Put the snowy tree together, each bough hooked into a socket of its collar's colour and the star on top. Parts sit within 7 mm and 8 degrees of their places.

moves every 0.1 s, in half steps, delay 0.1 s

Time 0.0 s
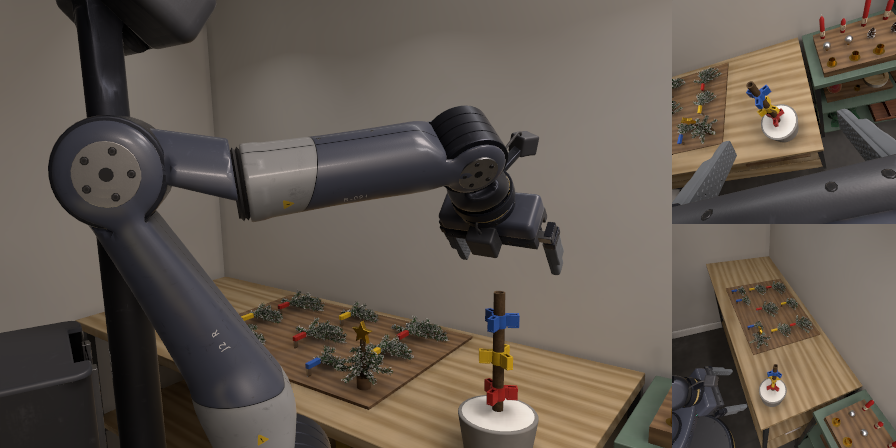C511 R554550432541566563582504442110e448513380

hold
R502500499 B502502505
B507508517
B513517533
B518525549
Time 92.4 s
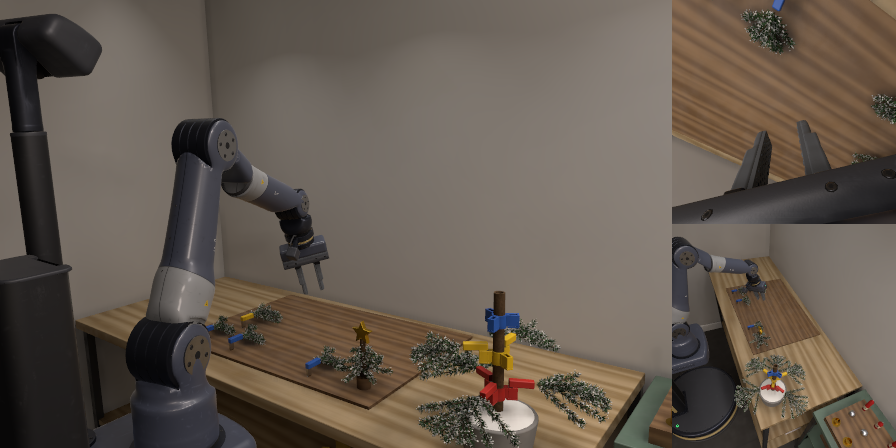C511 R479608597517596521402518496030e439515515

R437534580496530514500
R436532576495532515500
R434532576494532513500
R433530575491532512500
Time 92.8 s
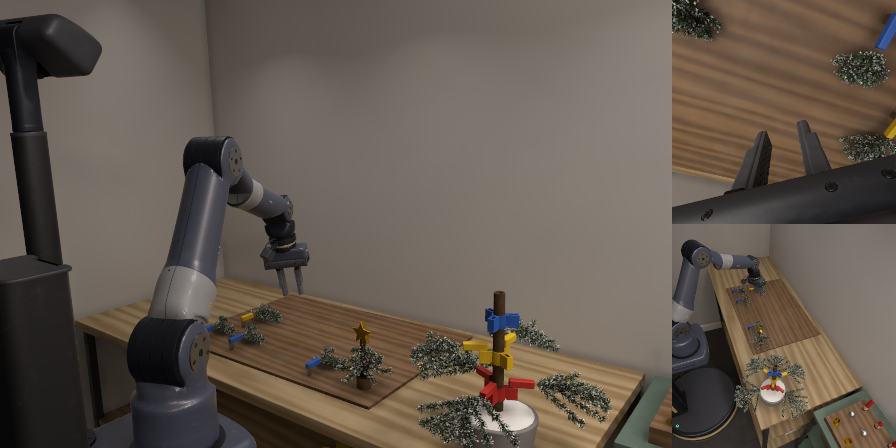C511 R465616615512598513402509519030e438524532

R431530575491532512500
R430530572491532510500
R428532572491534510500
R431530569493534509500
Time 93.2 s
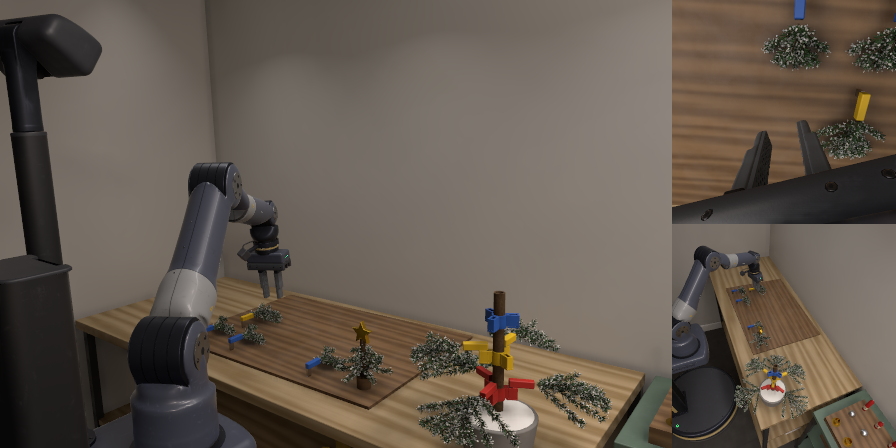C511 R449623632506600503410504543030e434539550

R432528566496532508500
R438524558498528507500
R447520548499522504500
R465516534501514502500
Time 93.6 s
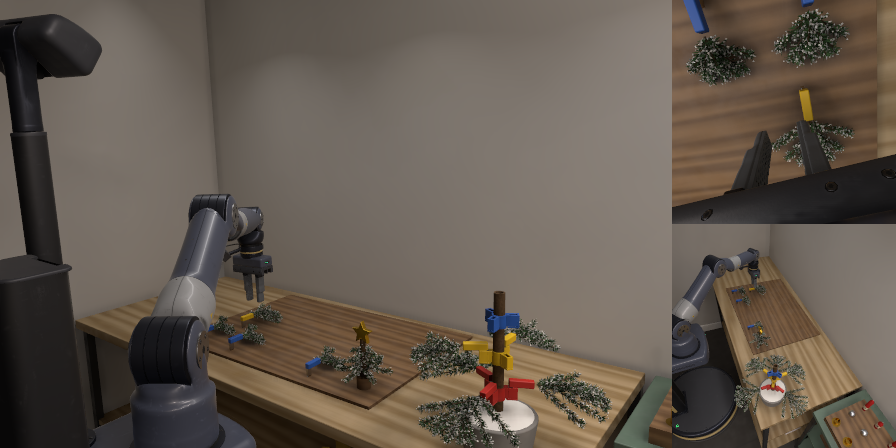C511 R437628643502600500419502559030e430553559

R476512521501508502500
R489506510
R496500501503500501500
hold
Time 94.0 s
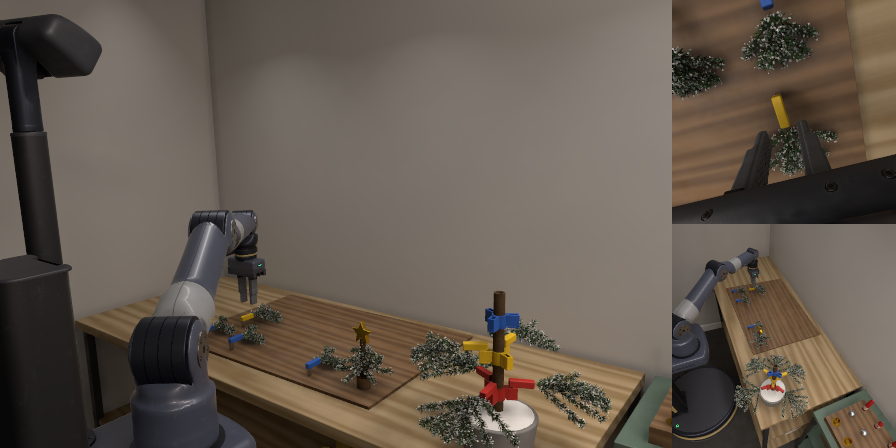C511 R432631648501600500423501564030e428563564

hold
hold
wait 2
R502496495
hold
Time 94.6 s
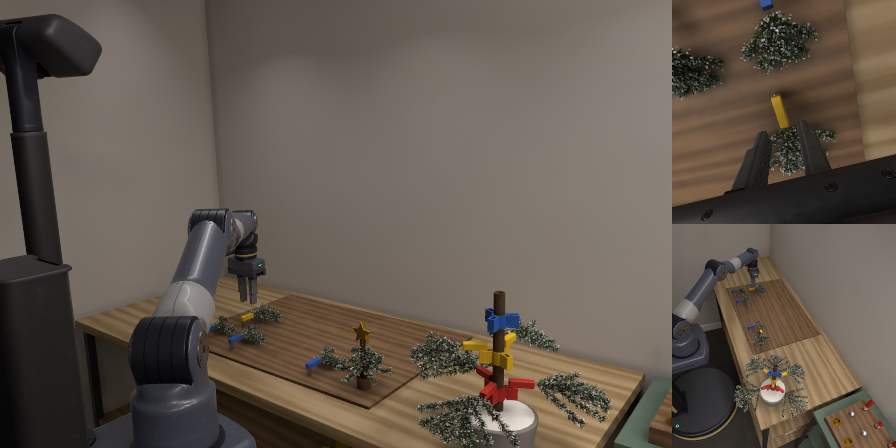C511 R432630648500600500423500563030e428561563

hold
hold
R499504498
R499510498
R499514498
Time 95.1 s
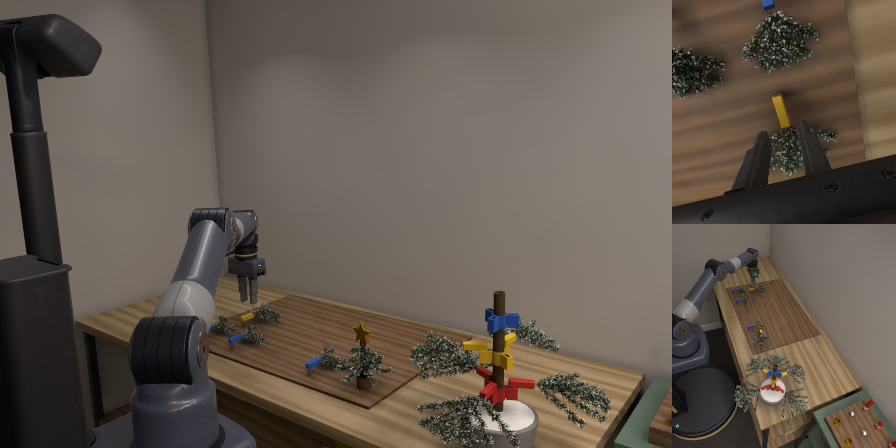C511 R432631648500600500423500563030e428561563

R501514497
R501514496502502499500
R501516496
R499514498
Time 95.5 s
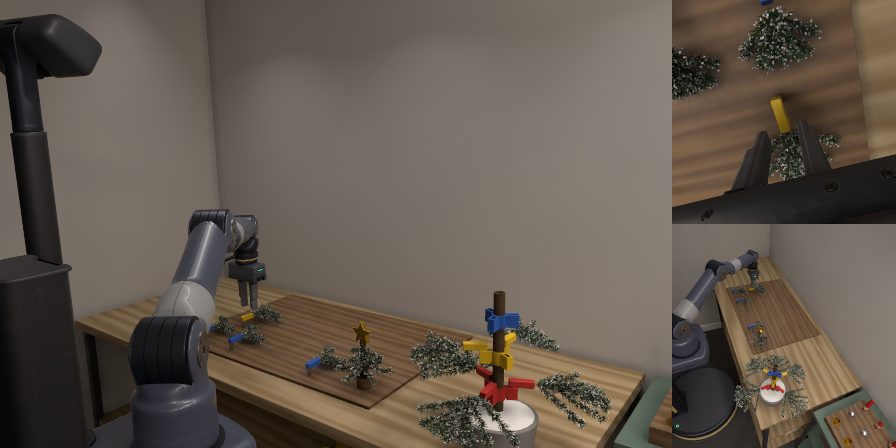C511 R432635647501600501423500564030e428562564

R499516498
R499514498
R501514496
R501514497
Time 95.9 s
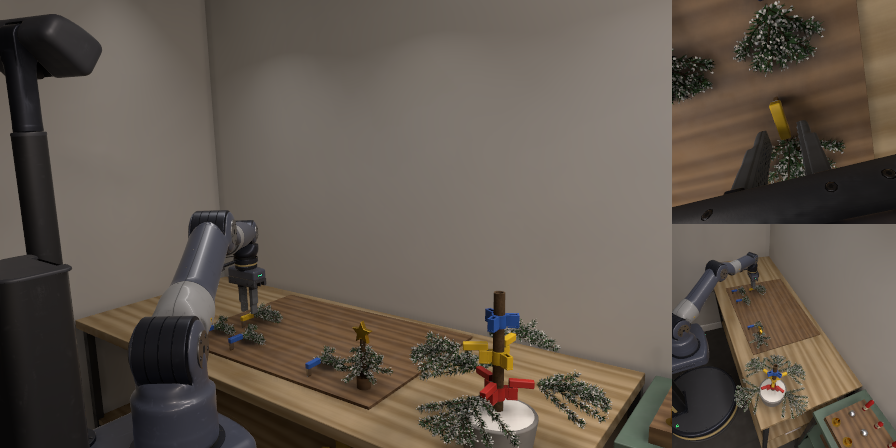C511 R432638648501600501423500564030e428563564

R501514497
R499512498
R499508496
R499504498
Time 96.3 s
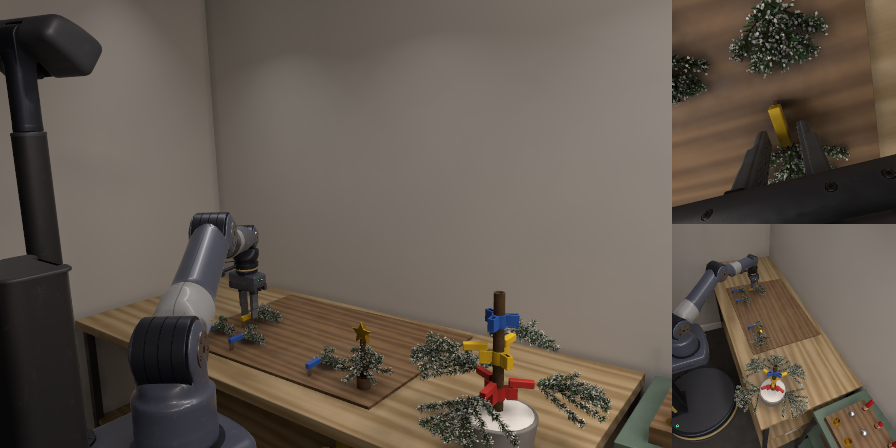C511 R432641648501600501423500564030e428564565

R501502497
R501502497
hold
R499498498500500500470
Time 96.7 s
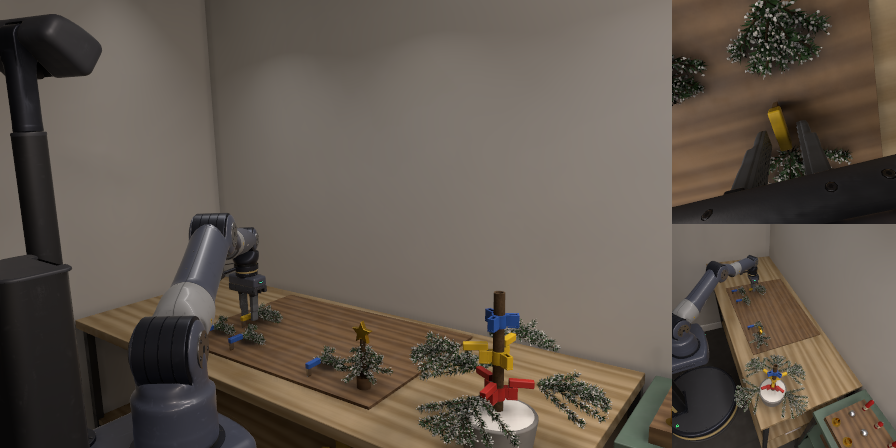C511 R432643648501600501423500564030e428565565

hold
hold
hold
hold
